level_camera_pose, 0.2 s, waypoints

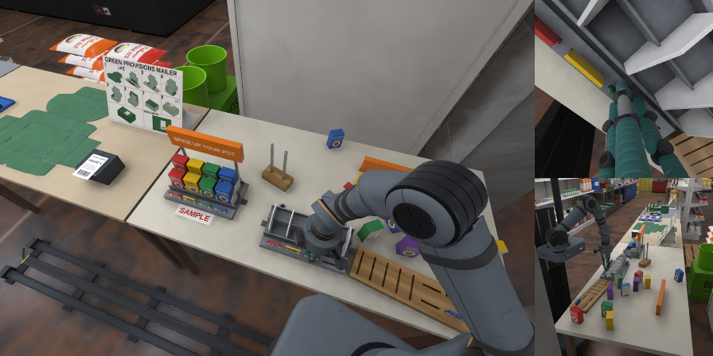R 145 772 259, 0 100 0, 33 0 94, 21. Base. Camera 816, 0 81 59, 100 0 0
R536693315500600500533500594021 B500500500

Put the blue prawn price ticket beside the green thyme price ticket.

R536693315500600500533500594024
